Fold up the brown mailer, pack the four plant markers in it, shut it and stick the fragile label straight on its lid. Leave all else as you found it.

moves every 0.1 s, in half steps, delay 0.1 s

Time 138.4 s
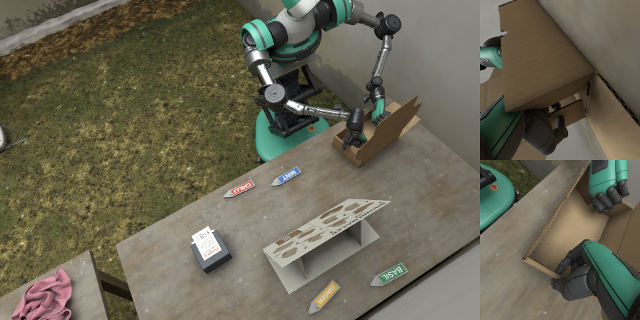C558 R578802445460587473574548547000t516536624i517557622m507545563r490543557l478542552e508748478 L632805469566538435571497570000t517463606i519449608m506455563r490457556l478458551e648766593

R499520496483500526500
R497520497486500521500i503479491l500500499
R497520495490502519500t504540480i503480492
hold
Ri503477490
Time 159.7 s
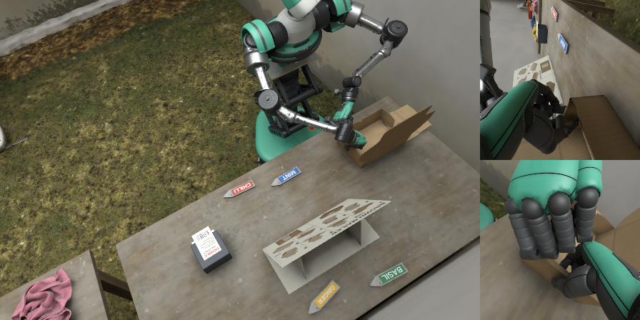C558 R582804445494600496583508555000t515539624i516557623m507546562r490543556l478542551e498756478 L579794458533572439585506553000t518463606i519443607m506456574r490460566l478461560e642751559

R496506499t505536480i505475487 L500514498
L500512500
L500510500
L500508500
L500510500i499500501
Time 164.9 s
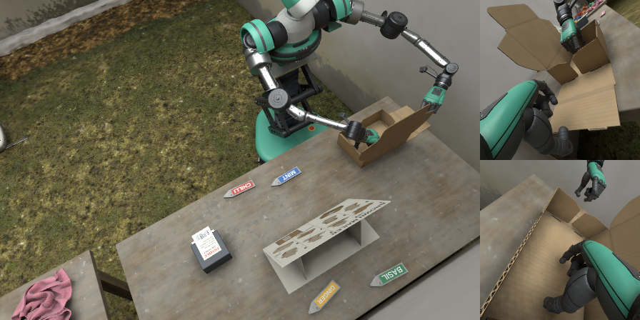C558 R601813454501600500592499538046t515504624i515586626m506544574r490540566l478539559e509760482 L671809489475591467556541572026t516482607i516424608m506456574r490460566l478461560e650756582

Ri501509499 L502526500497498503500
Ri500507499 L499546504491498508500
Rt500506500i500498500m500500499r500501499l501500499 L494554501490498510500e483544496
Rt500510500i501493500m500500497r500500497l501500497 L488546492490500508500e479544488
Rt500508500i501496500 L480532484493500506500e485534495
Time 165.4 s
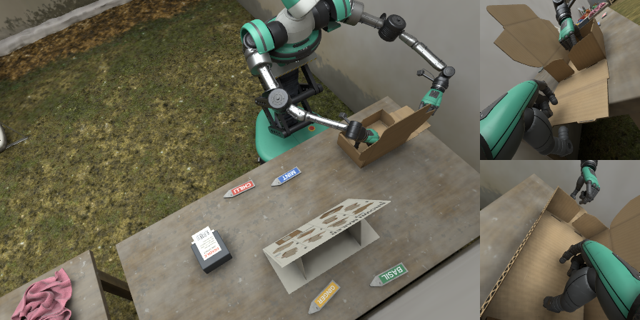C558 R601813454501600500592499538046t515504624i515586625m506544574r490540565l479539559e509760482 L670817489472588462552548571026t516482607i516424608m506456574r490460566l478461560e647763581

Rt500506500i501498500m500500497r500500497 L475514479e491518506
Rt500505500i500500501m500500497r500500497l500500498 L480494482505500497500e504502518
Rm500500497r500501498 L489478486511500494500e509484523
Rt500504500i500501501m500500499 L496468489514500489500
Ri500502501m500500501r499501501l500500501 L493464487518500488500
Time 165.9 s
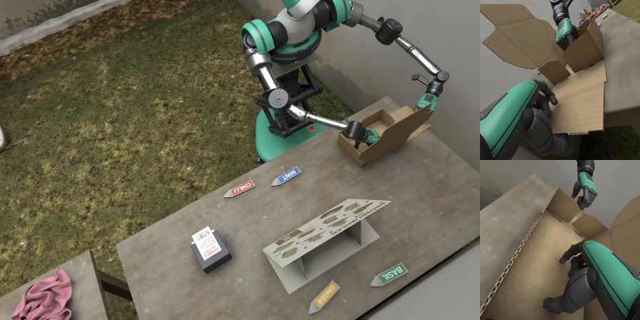C558 R602813454501600500592499538047t515503624i515586625m506544569r491540561l479540555e509760483 L664816487473589464553545571027t516482607i516424608m506456574r490460566l478461560e648763584

Rt500503501m500500502l500500502 L491462486520498488500t501500500
Rm500500502r500500502 L486460484518498488500
Rm500500502 L484462483512500491500
Rt500502500i501503500r500500502l500500501 L480462482509500494500
L470450476505500497500t500499499
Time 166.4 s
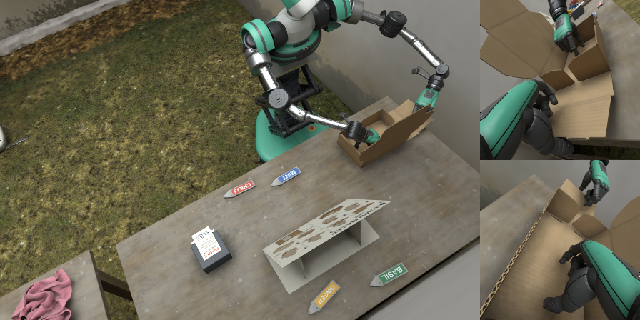C558 R602813454501600500592499538047t515503625i514585625m506544571r490541563l479540557e509760483 L661806485483596476557530577027t517482607i516424608m506456574r490460566l478461560e651756586

Rm500500501 L463440471
Rl501500501 L456436466
Ri500503501 L452440465e505478493
L447448462t501499500e503476487
L442454459
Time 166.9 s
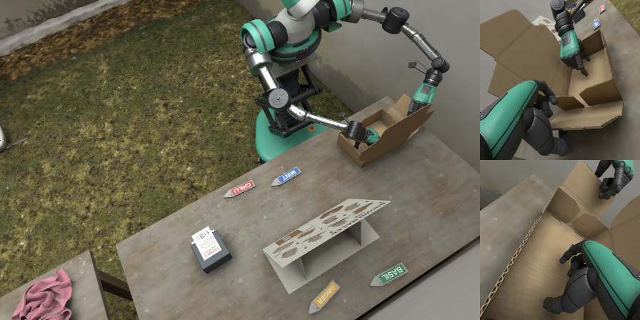C558 R602813454501600500592499538047t515503624i515586625m506544572r490541565l479540558e509760483 L649790479484596478557527577027t517482606i516424608m506456574r490460566l478461560e652750585

L435464457
Rm500500501 L437468456t500498499
L449462464502504500500
L468450474505508497500
L487442488511516494500
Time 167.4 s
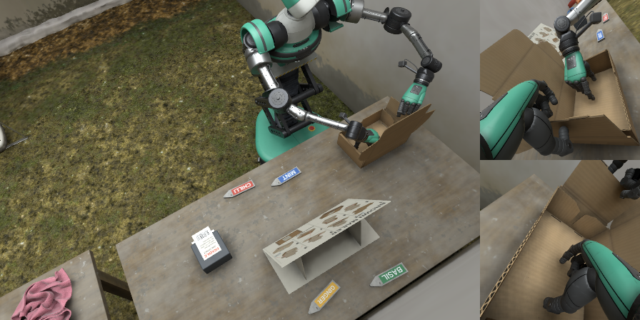C558 R601813454501600500592499538047t515503624i515586625m506544573r490541565l479540558e509760483 L634779470484596479559526576026t517481606i516424608m506456574r490460566l478461560e651747578

L502438498514518491500
L508458498510514492500t499501500
L505486497e499480488
Lt500501501
hold
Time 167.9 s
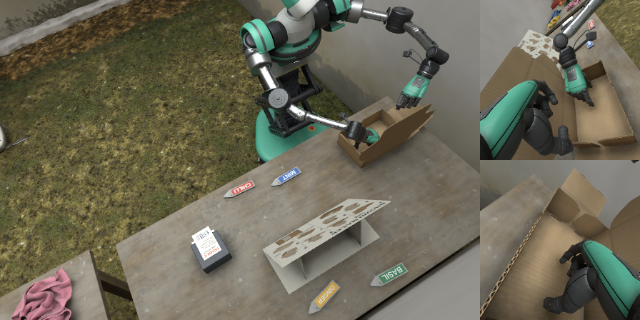C558 R601813454501600500592499538047t515503624i515586625m506544573r490541565l479540558e509760483 L633769471489598487568517571026t516481606i516424608m506456574r490460566l478461560e650741572

L505504495
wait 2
L505506495
L509508492
hold
L505508493
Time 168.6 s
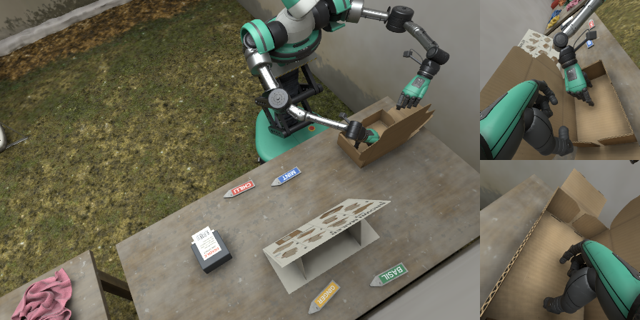C558 R601813454501600500592499538047t515503624i515586625m506544573r490541565l479540558e509760483 L634769470488598487568517571026t516481607i516424608m506456574r490460566l478461560e650741572

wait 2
L505504495
Lt500502504i499498505
Lt502509513i498488514
Lt502520516i499477515
Lt497526511i500475509
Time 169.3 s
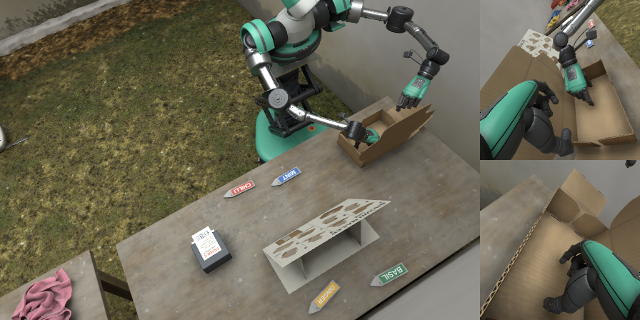C558 R601813454501600500592499538047t515503624i515586625m506544573r490541565l479540558e509760483 L633769470488598487568517571043t518491619i514410622m506456574r490460566l478461560e650741572

Lt497521504i501485502
Lt499510500i501494500
Lt500504499
hold
L510508498t499494501i500502501
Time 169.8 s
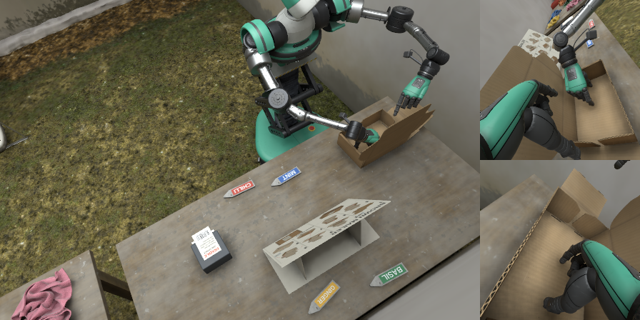C558 R601813454501600500592499538047t515503624i515586625m506544573r490541565l479540558e509760483 L633769470488598487568517571071t516512623i515396624m506456574r490460566l478461560e650741572

L534532523498496502500t500488501i500507501
L562556550497490505500t500484501i500512501
L582568568495488507500t500488500i500513500
L586562569491488508500t500489500i500511500
L591554571490486510500i500504500
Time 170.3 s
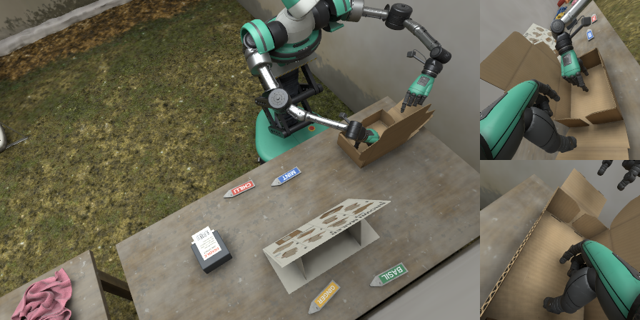C558 R601813454501600500592499538047t515503624i515585625m506544573r490541565l479540558e509760483 L648780483486597482562523575044t515493624i515412625m506456574r490460566l478461560e653747587

L595546570488484511500t500496500i500505500e504506577
L592550568490484510500t500494500i500506500e500502566
L588560565491486508500t499500500i500501500e497506552
L579572561491488506500t500497500i500503500
L564576550491488506500t500502500i499500500
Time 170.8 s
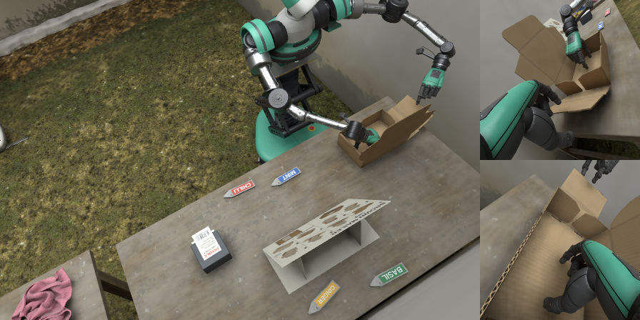C558 R601813454501600500592499538047t515503624i515586625m506544573r490541565l479540558e509760483 L670793500482594470550535579036t515488624i515417626m506456574r490460566l478461560e653749603

L518568519490492508500
L479552486491496506500t500502500i500499500
L469532478495500503500
hold
hold
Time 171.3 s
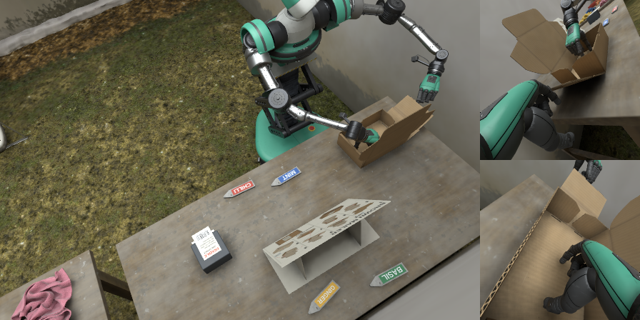C558 R601813454501600500592499538047t515503624i515586625m506544573r490541565l479540558e509760483 L668803501480591463545542579037t515489624i515417626m506456574r490460566l478461560e652753605

hold
L496490489t500497500i500503500
L486478481t500496500
L478470476t501485498i501515498m500500498r500500498l501500498
L476470474498504502500t502473495i503526495m500500497r500500497l501500497
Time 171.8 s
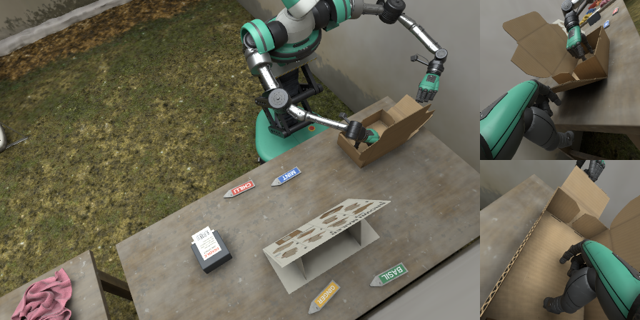C558 R601813454501600500592499538047t515503624i515586625m506544573r490541565l479540558e509760483 L665799499480591463545542579029t515483624i515423625m506456574r490460566l479461559e653752606

L471468469491516508500t502474494i503526494m500500497r500500497
L465468462486528513500t499511502i499487502m500500502r500500502l500500502
L463472459483536516500i497474504m500500502r500500502l500500502e498520435
L460476455481540516500i496471503m500500502
L459484452481544518500i498484499m500500501r500500501l500500501
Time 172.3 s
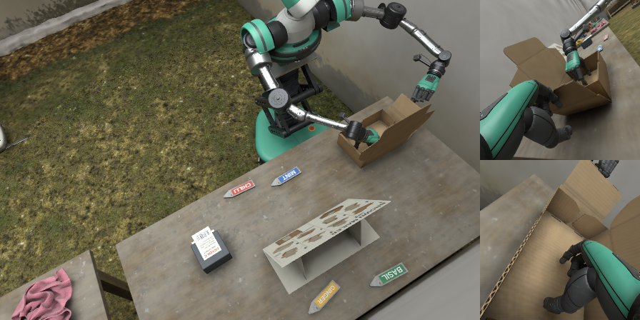C558 R601813454501600500592499538047t515503624i515586625m506544573r490541565l479540558e509760483 L655790491462583460557556560031t515483625i515418626m506456573r490460565l479461559e652755594

L457494452484542520500e474540387
L455500452488536519500i500497500e466534397
L452506457493526514500i500500501e468524419
L453508463497516505500i500503501
L456510468502506498500i501505501
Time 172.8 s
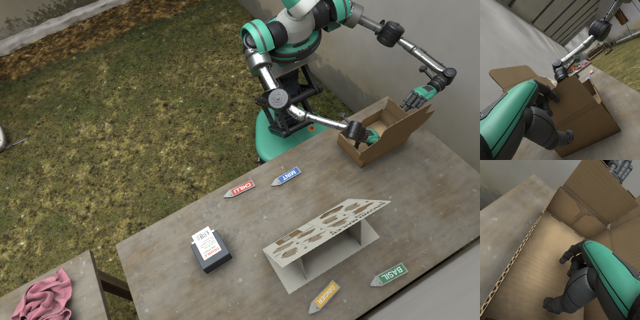C558 R602813454501600501592499538047t515503624i515586625m506544573r490541565l479540558e509760483 L642788481441573465563568537036t515485625i514413626m506457574r490460566l479461560e645762572

L461516472505500495500i501505500
L465522473505500493500i501505500
L470530476508500488500i501504500
L475532477512500481500i501503500
L484532481518500472500i501503500
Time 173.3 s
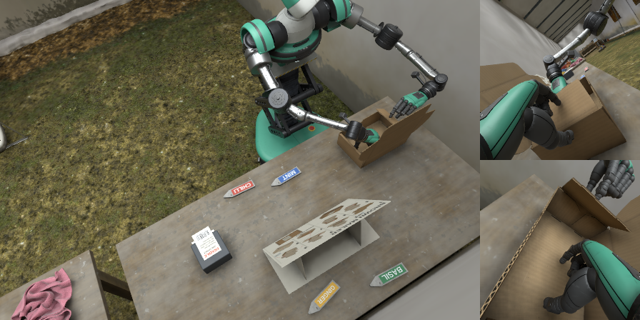C558 R601813454501600500592499538047t515503624i515586625m506544573r490541565l479540558e509760483 L633793476448580469569560540032t515485625i515420626m506457574r490460566l479461560e644763572

L488530482525500462500
L493526485528500457500i501502500e513464493
L493522487526498458500e510464492
L498516490516498472500e505478495
hold
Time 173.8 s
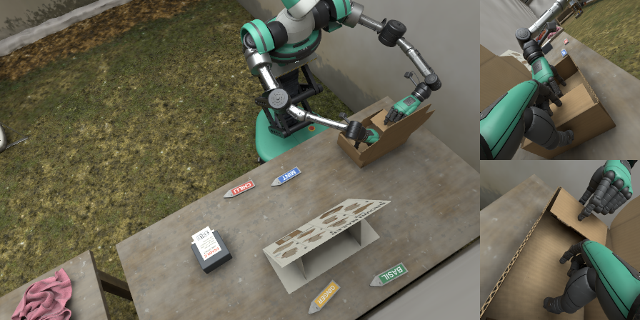C558 R601813454501600500592499538047t515503624i515586625m506544573r490541565l479540558e509760483 L631798474477596486583527549031t515485625i516423625m506457574r490460566l479461560e645756569

L505508495
hold
L505506495502500498500t500497500i499503500
L503510495506500491500t500495500i499505500
L503514495512500481500
L505516495517500474500t500494499i500506499
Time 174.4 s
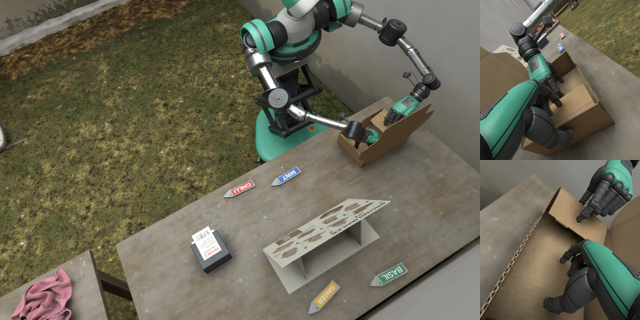C558 R601813454501600500592499538047t515503624i514586625m506544573r490541565l479540558e509760483 L631799475482598489584521550028t515483625i515424626m506457574r490460566l479461560e646755569

L505516495518500472500t501493499i501508499m500500499r500500498l500500499
L505516495520500471500t500493499i501509499m500500498l500500498
L505516495520500471500i501509499m500500497r500500498
L505516497520500469500r500499498l500500498
L507516496520500467500
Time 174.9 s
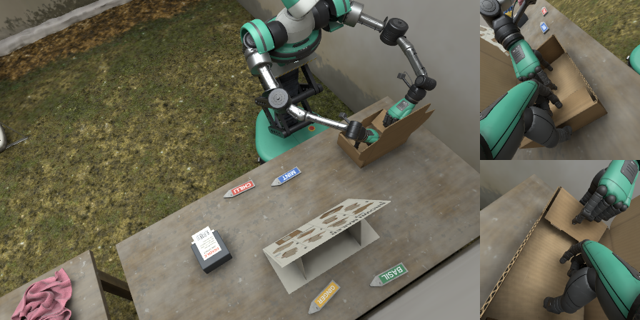C558 R601813454501600500592499538046t515504624i514586625m506544573r490541565l479540558e509760483 L632802475507600504586492550020t515477624i515428625m507456572r490460564l479461558e644750563

L507514496522500467500t500496500i500509499e489474470
L507512496522500467500t500496499i500507499
L507510496521500465500t500496499i500507499
L507508496522500467500t500496499i501507499
L508508498517500474500
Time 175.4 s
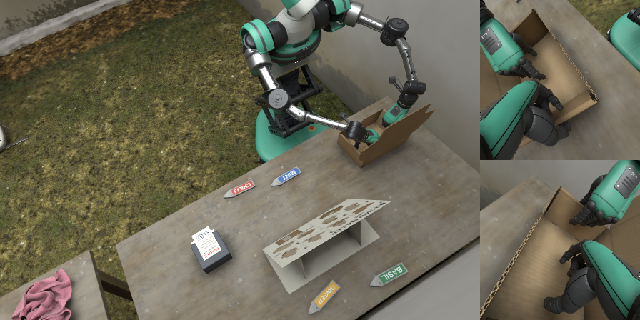C558 R601813454501600500592499538046t515504624i514586625m506544573r490541565l479540558e509760482 L633804476536591521578458546012t515471623i515432625m507457571r490459563l478461557e640745555

L508508498
R505504497500500500500 L505506497500500502500
hold
hold
Lt500494499
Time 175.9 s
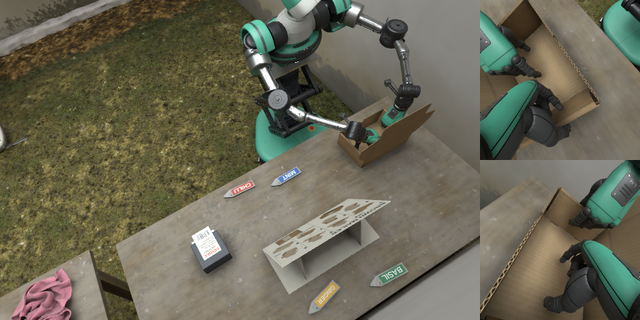C558 R603813453502600501592498538048t516503624i515588626m506544573r490541565l479540558e509761482 L634804475541588525576452544014t515473624i516432625m507457571r490459563l478461557e639745554

R496506499500500502500
Rt499502500i500499500 L500504500
R496516499500500502500m500500499 L500504502t502493498i501508498m500500499r500500499
R490530500499500504500t500501500 L499506506t502491498i501510498l501499499
R487534499497500507500 L499508506505500493500t502490498i501511497m500500499
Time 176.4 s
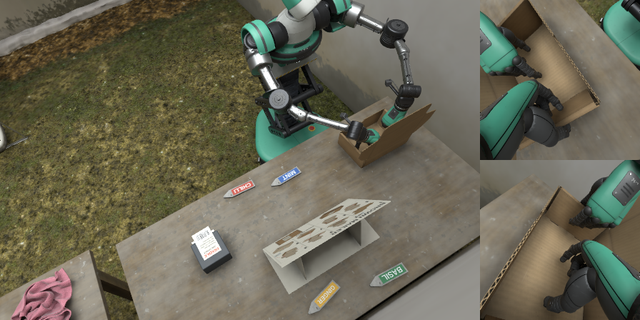C558 R602813453501600500592499538047t515505624i515589625m506544573r490541565l479540558e509760483 L634803476542588524576452544013t515472623i515432625m507457570r490459563l478461557e639744554

L501508504511500483500
L502510502514500479500t503488498i502514497m500500499r499500499l500500499
R491534498t501499500 L504512501514500481500t503486497i502515497
L505514503t502484496i503517496m500500499r500500499
Ri501497501 L507514505506500491500
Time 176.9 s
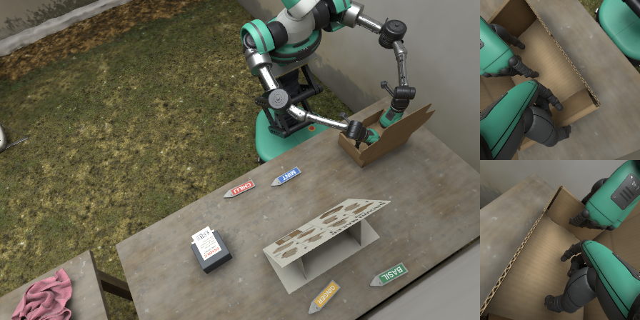C558 R602813454501600499592500538046t514507624i514592625m506544572r490541565l479540558e509760483 L633803476551581529570442541017t514476624i515431625m507457569r490459561l479460555e637743550

Lt502480495i503519495m500499499r500499499l500500499
Rm500500501 L507516505507500492500t502479494i503520494m500499499
Lt503478494i504521494m500500499r500499499
Lt503477493i504522493m500500499r500500499
L507514505t503476493i504522493m500500499l501499499
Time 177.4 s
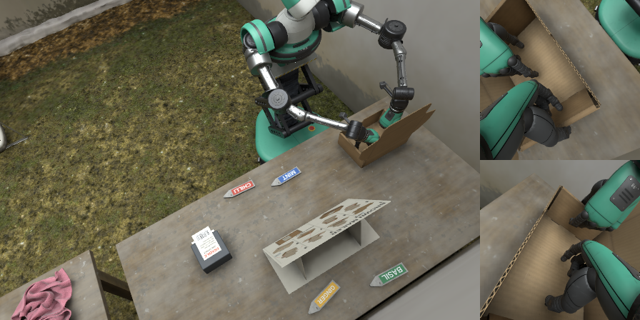C558 R601813454501600499592499538046t514507624i513592625m506544573r490541565l479540558e509761482 L633803476551581529570441542016t514475624i515432625m507456568r490458560l478460554e637744550

Lt503476493i504523493m500500499r500500499
L505510503501500504500t503477493i504523493m500500499r500500499
L500506502492500520500t503478493i504522492m500500498r500499498l500500499
L498504500482500532500t502484496i501512496m500499497r500499498l500499498
L496502499479502537500t502492498i499502499r500499498
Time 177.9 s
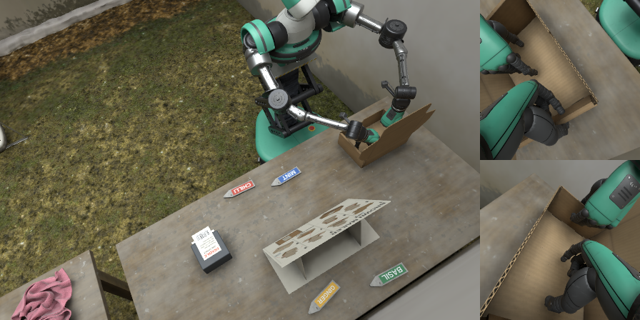C558 R602813454501600500592499538047t514506624i514591625m506544573r490541565l479540558e509761482 L634803477544586526574449544002t514467622i518444622m507456565r490458558l479459553e640745555

L495500497478502540500t503497500i499496502m500499498r499499498l500499498
L495498495476500542500t503499500i499493502e521518539
L494500493480500533500t502500500
L497502495490500519500t501505501i499490502m499502508r500502507l501502506
L497502495t501504501
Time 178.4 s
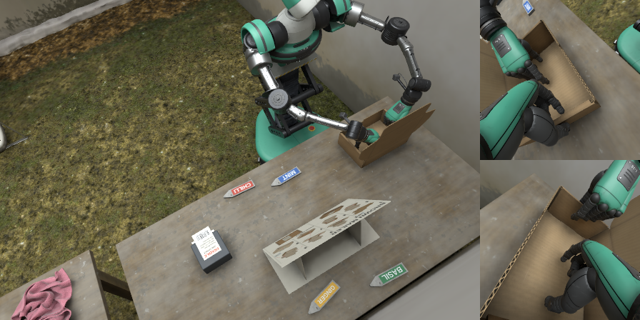C558 R602813454501600500592499538047t514506624i514591625m506544573r490541565l479540558e508761483 L633803476517598509584481550011t514473624i516438624m507455563r490457556l478458551e644749563

hold
Lt501500500
Lt501499500m500500502r500500502l500500502
R502502498500500500500 Lt501498500m500500502
Lm500500502
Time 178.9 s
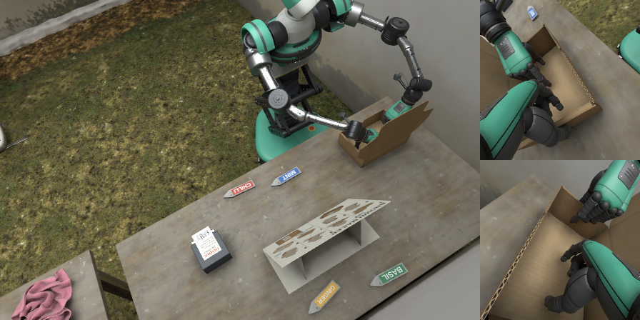C558 R602813454501600500592499538046t514506624i514591625m506544573r490541565l479540558e508761482 L632803476515598509585482550018t515477625i515431625m506457572r490459564l479460558e644749563

L502502498t501497500m500500502r500501501l500501501
Lm500499502
R498504500 Lt500497499r500501501
R498508498500500502500 L500500500503500495500
R494522499499500506500 L500502500510500481500
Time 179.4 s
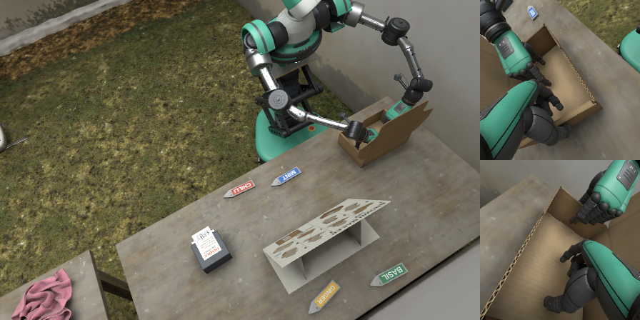C558 R602813453502600500592499538047t515505624i515589626m506544573r490541565l479540558e508761483 L633803476516598510585481550016t516475624i515431625m506457574r490460566l478461559e644749563

R492532500 L498502500513500477500
R490534500 L498500498502500498500
R491534498500500508500 L500500498490500519500
L503500497488500519500t500498500
hold
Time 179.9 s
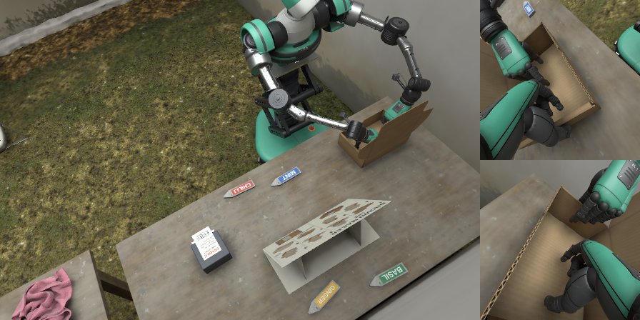C558 R602813454501600500592499538047t515506624i514590625m506544573r490541565l479540558e509761483 L632802476516598509585481550016t515475624i515431625m506456574r490460566l478461559e644749563

Lt500497500
hold
L501506496505500497500t500498500i500504500
L503508497514500481500t500499500i500505500
L503510497523500464500i500505500
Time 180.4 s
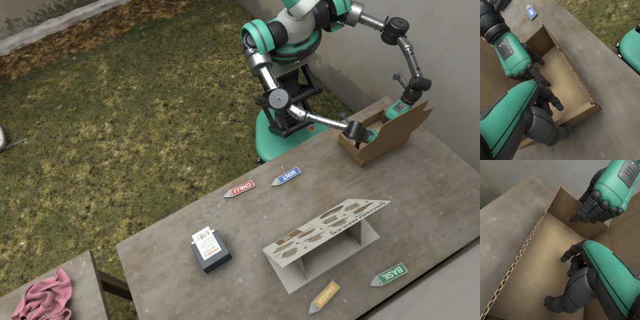C558 R602813454501600500592499538047t515506624i514590625m506544573r490541565l479540558e509761483 L632803476521597512584476549015t515475625i516434626m506456574r490460566l478461559e644748561

L503508495524500460500i500505500
L503508495523500464500i500505500
L505506497518500470500i500505500
L503506497515500474500i501506500e482482471
L503506497512500479500i501506500
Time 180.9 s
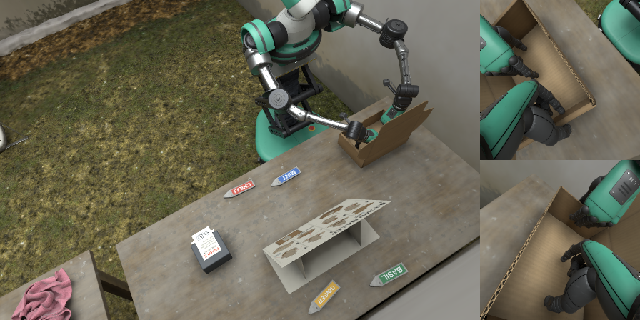C558 R602813454501600500592499538046t515506624i514591625m506544573r490541565l479540558e509761483 L634804477548583528572445542011t515475625i516441626m506456574r490460566l478461559e638744552

L503506497509500486500t500491498i501508497m500500499
Lm500500498r500500498l501500499
L506506499t501490498l501500498
L504506499502500500500i502509497m500500498r500499498
Lt501491498i502511496m500500498r500499498l500499498
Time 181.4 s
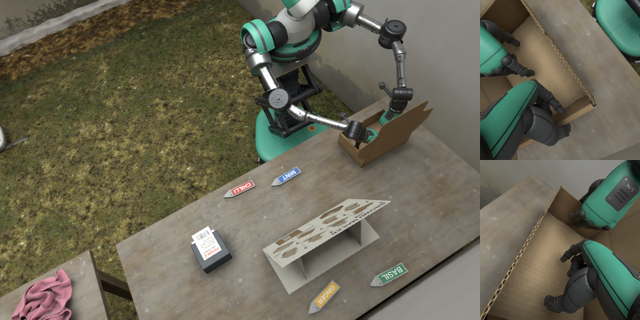C558 R602813454501600500592499538046t515506624i514591625m506544573r490541565l479540558e509760483 L634804477553579531568439540009t515472624i516441625m506456572r490460564l479461558e637743550

L503506497t501490498i502512496m500500497r500499498
Lt501489498i502513496
L503508497t501488497i502514495r500500499l500500499
L504516499t501487497i502515495m500500499r500500499
L504522499t501486496i503516494m500500499
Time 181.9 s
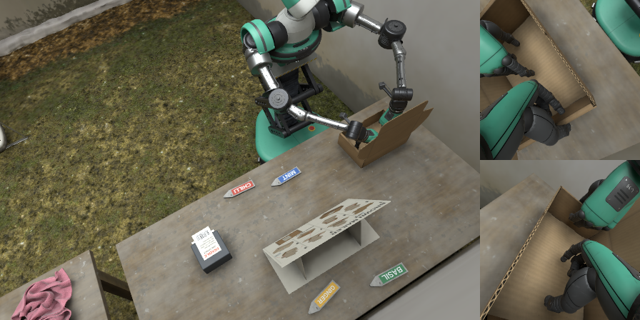C558 R602813454501600500592499538046t515506624i514591625m506544573r490541565l479540558e509760483 L634804477553579531568439540009t515472624i516442625m506456570r490459562l478460556e636743550

L506522499t501484496i503516494r500500499l501500499
Lt502481495m500500499
Lt501479495i502515494m500500499r500499499
L506518501t502478494i503516493r500499499
Lt502477494i503517493m500500499r500499499l500499499
Lt502476493i503518492r500500499
L507516503500500502500t501475493i502519492m500500498r500500499
L511506504495500513500t502474492i503520491r500500499l500500499
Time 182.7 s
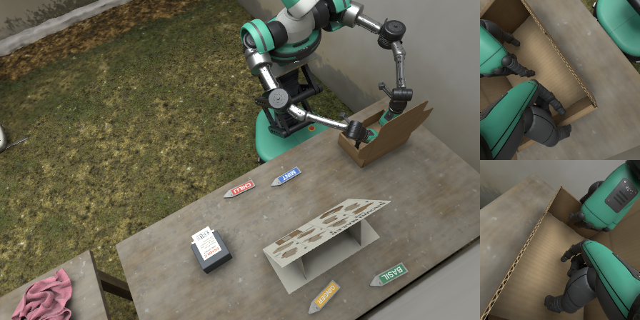C558 R602813454501600500592499538046t514506624i513591625m506544573r490541565l479540558e509760483 L634804477553579530568439541009t516473624i517444625m506456568r490458560l479459554e637744550

L515498505489500523500t503474492i504521490
L515496503484500530500i504524489r500499499
L513498503482500532500i505527487m500500499
L511500502480500533500i505529485r500500499l500500499
L509500502480500533500t502481493i505532484m500500499
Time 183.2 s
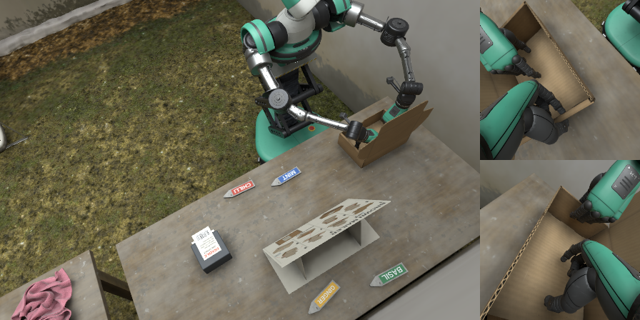C558 R602813453501600500592499538046t515506624i514591625m506544573r490541565l479540558e509761483 L635803477533593519580462547000t516464622i517442625m506456566r490458559l478459553e643747560

L509500502482500532500t502480492i505532483r500500499
R494526499 L509502502484500530500t503478491i506532482m500500499
R497500503499498506500 L508504500485500526500t503477491i506533482r499499499
R500472510495498505500 L508504500486500521500t504476490i507533481l500499499
R507440525487496499500t500498500i502498500m500500501r500499501l500500501
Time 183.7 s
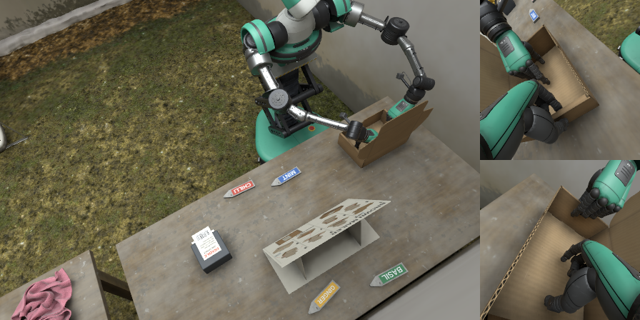C558 R601813454499600500592500539047t515506624i514590626m506544573r490541565l479540558e508760482 L635803477509600505586490550000t516464622i517445625m506456565r490458558l478459552e646752567

R513424540478496492500 L502502502497500505500t504473488i507533480m500499499r500500499
R516432556468496486500r500500501e457482481 Li508534479
R520440563462496484500
R522446567459494480500
R525454568459494480500
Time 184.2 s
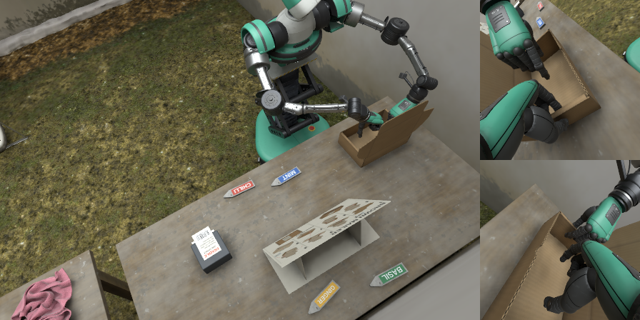C558 R606796465509596475591502541048t515504624i515590625m506544574r490540566l479540559e499756478 L635803477505600503586494550000t515464622i516446625m506455564r490457557l478458551e646752567

R533470569461496482500
R541488569464496483500
R546504564468498486500
R540512553475498489500
R525510529
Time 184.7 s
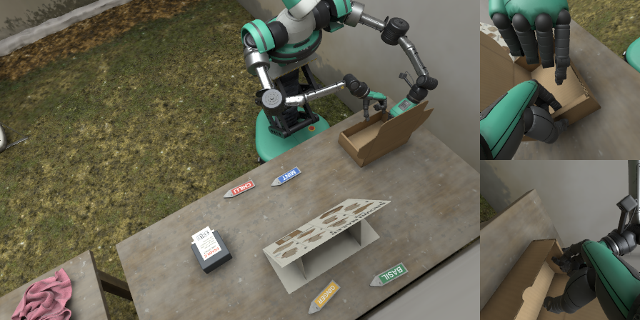C558 R617790480522581446590504543048t515504624i515590625m506544574r490540566l479540559e504757480 L635803477505600503586494550000t515464622i516446625m506455564r490457557l478458551e646752567

hold
hold
hold
hold
hold
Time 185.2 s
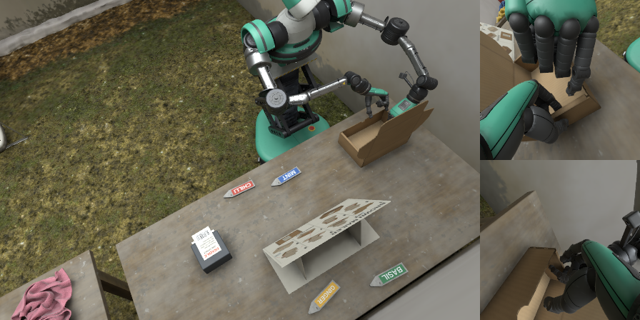C558 R619791482524579444590504543048t515504624i515590625m506544574r490540566l479540559e505758480 L635803477505600502586494550000t515464622i516446625m506455564r490457557l478458551e646752567

R498500498
R496500499
hold
hold
R507502503
R513504505
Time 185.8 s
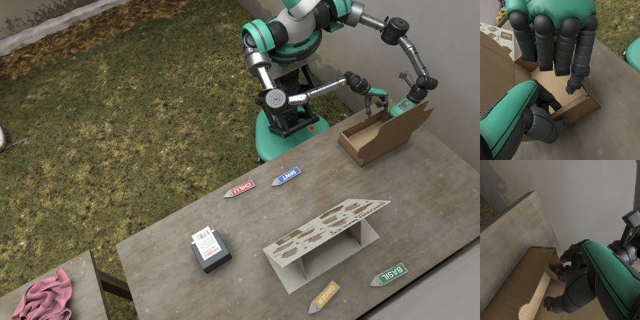C558 R618791482524579444590504543048t515504624i515590625m506544574r490540566l479540559e504758480 L635803477505600502586494550000t515464622i516446625m506455564r490457557l478458551e646752567

R513510505
R506514501
R502516500
R500514500
R500516500
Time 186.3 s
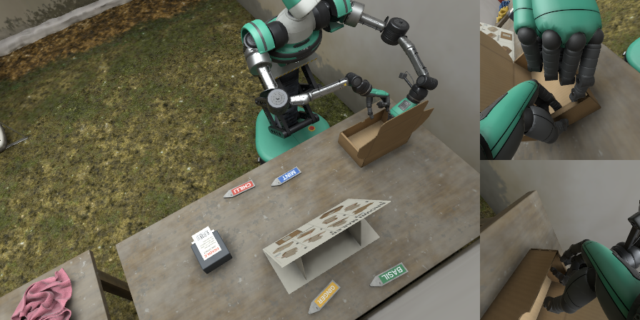C558 R620793483525579444590503544047t515504624i514589625m506544574r490540566l479540559e506759481 L635803477505600502586494551000t515464622i516446625m506455564r490457557l478458551e646752567

R500520500
R500524498
R499528496i503501501
R499530496i504501501
R499532496i505501501
